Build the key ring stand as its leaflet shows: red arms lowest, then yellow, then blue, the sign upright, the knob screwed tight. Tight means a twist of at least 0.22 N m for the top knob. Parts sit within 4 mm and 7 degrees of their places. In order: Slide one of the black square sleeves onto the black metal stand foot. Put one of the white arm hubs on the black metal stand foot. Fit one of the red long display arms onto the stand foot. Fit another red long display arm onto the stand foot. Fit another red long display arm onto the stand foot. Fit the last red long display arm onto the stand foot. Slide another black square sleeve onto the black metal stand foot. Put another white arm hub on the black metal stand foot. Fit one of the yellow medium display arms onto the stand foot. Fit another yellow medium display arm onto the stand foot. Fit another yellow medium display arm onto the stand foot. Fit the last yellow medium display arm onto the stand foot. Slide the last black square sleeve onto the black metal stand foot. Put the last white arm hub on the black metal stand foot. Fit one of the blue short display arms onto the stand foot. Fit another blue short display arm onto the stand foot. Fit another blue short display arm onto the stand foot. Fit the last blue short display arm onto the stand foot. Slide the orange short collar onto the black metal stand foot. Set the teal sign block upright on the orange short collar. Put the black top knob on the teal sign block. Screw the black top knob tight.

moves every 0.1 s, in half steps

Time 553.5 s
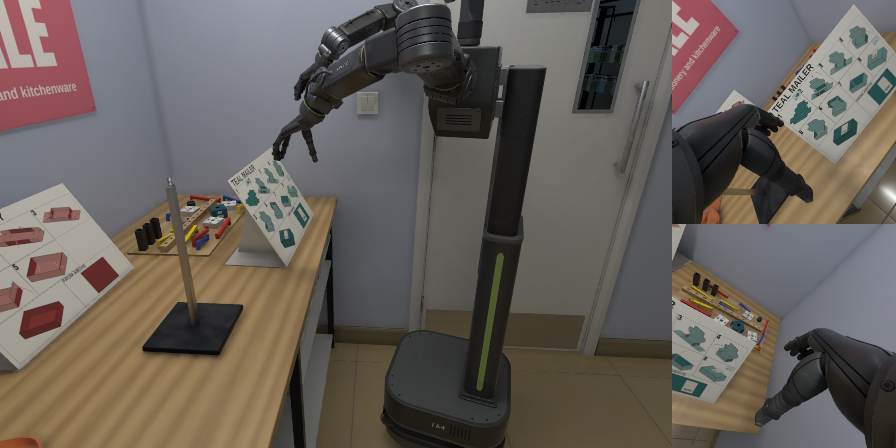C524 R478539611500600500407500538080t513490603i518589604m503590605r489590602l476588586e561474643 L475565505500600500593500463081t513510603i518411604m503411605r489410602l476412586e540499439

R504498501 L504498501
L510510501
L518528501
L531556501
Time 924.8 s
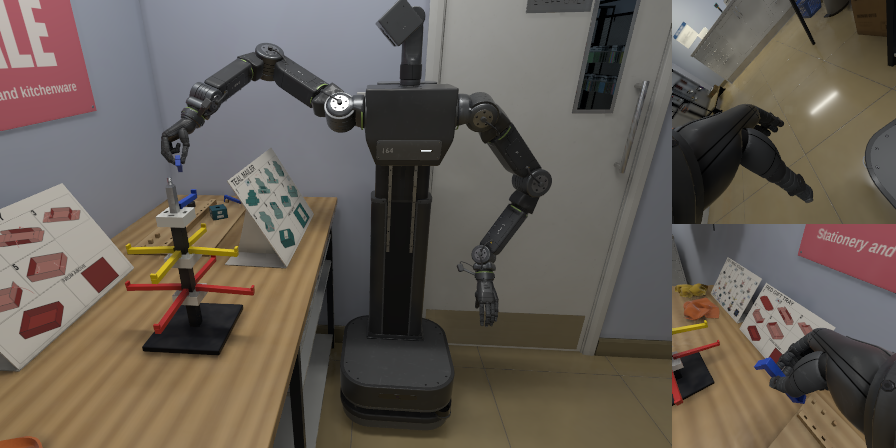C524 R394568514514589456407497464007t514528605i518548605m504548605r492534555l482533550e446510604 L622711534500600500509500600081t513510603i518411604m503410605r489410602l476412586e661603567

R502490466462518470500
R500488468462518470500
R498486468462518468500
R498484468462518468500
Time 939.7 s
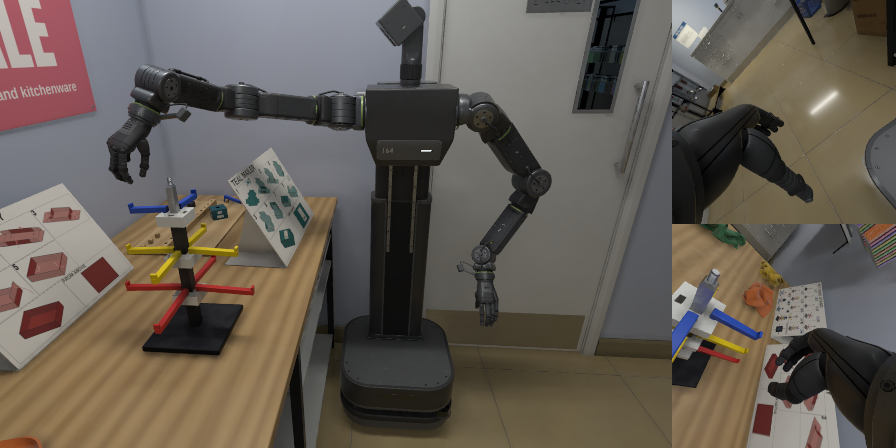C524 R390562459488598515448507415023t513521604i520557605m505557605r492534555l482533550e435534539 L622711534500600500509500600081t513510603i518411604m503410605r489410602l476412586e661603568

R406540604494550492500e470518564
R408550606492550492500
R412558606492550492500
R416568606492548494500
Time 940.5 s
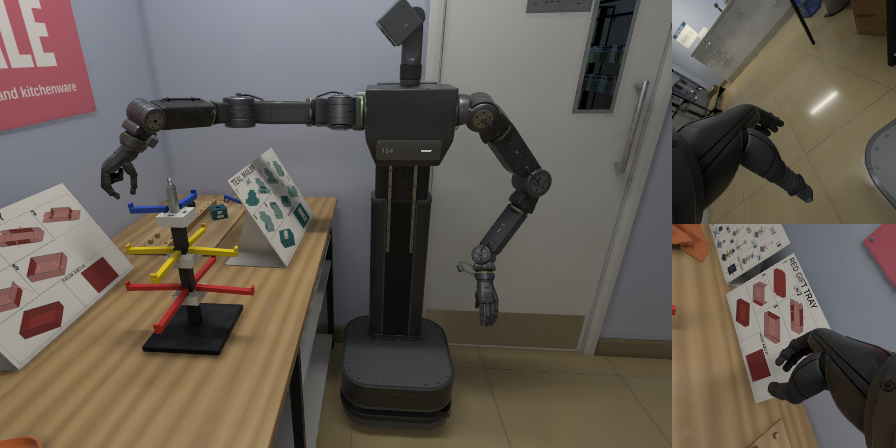C524 R365584493503600507413506451023t513521604i520557605m505557605r492534555l482533550e428543561 L622711534500600500509500600081t513510603i518411604m503410605r489410602l476412586e661603568

R446590608490542494500
R452594608488540494500
R460594610488538494500
R466596614488536494500
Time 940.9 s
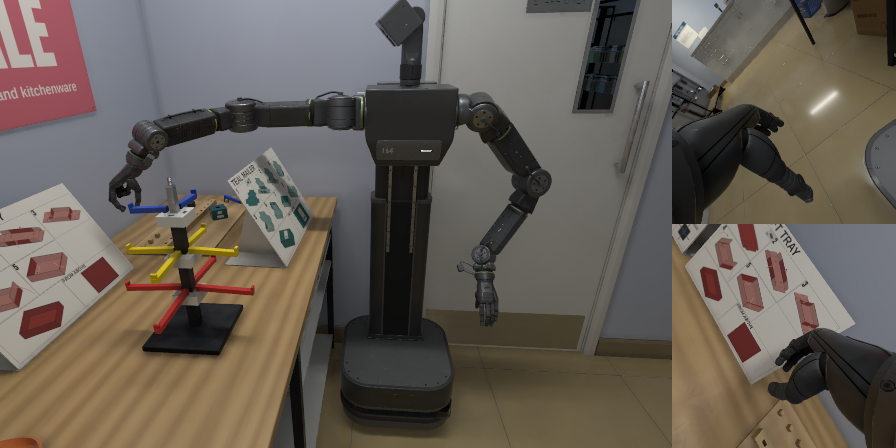C524 R357600510507600500404507471023t513521604i520557605m505557605r492534555l482533550e428547571 L622711534500600500509500600081t513510603i518411604m503410605r489410602l476412586e661603568

R474594616490534494500
R480592620490532494500
R486588624490530494500e508514562
R494580628488528492500
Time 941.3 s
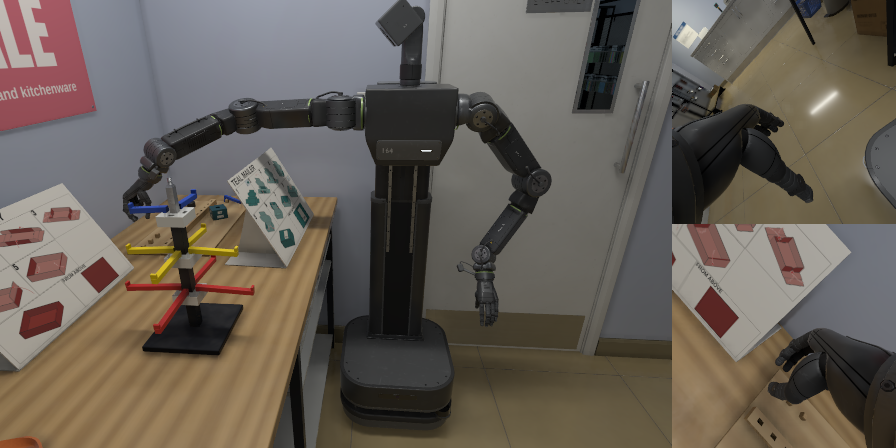C524 R354615528510599493401509488023t513521604i520557605m505557605r492534555l482533550e428549581 L622711534500600500509500600081t513510603i518411604m503410605r489410602l476412586e661603568

R502572632488524492500
R510562638490522492500
R514548642490518494500
R520532644490516494500
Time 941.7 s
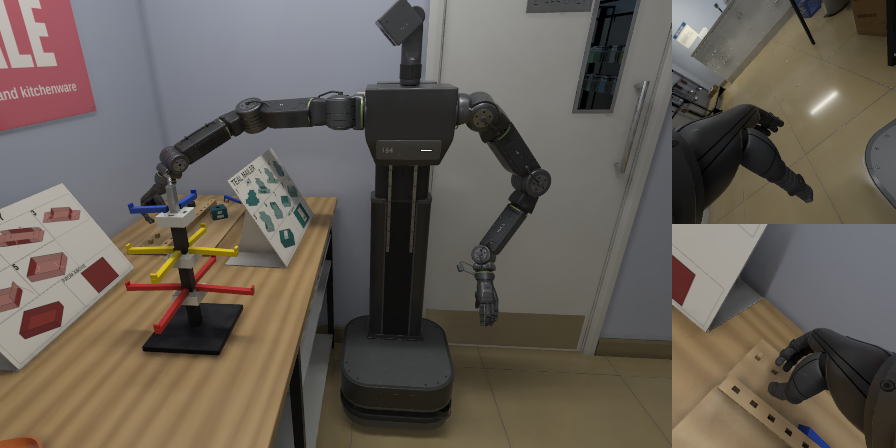C524 R355625550512598485401512499023t513521604i520557605m505557605r492534555l482533550e431551594 L622711534500600500509500600081t513510603i518411604m503410605r489410602l476412586e661603568

R524516642490512496500e542508604
R524502630492508496500
R522492612494506496500
R520488588
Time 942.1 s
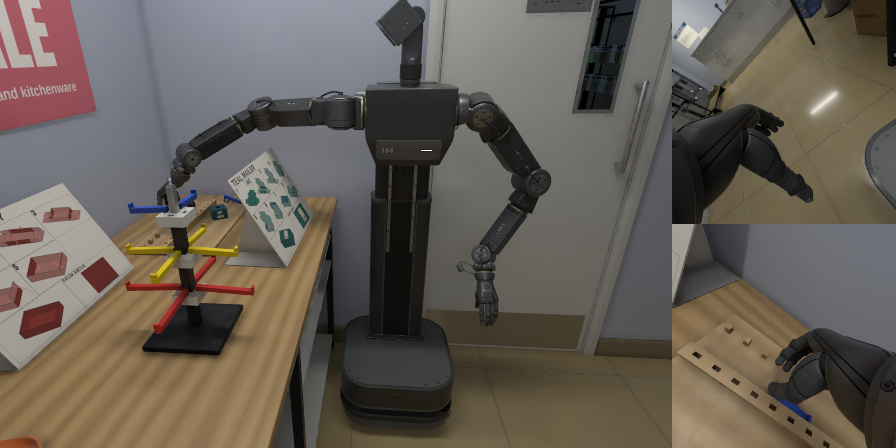C524 R359625570513597480401514503023t513521604i520557605m505557605r492534555l482533550e438551609 L622711535500600500509500600081t513510603i518411604m503410605r489410602l476412586e661603568

R516486568496502498500
R510490542
R506492522
hold
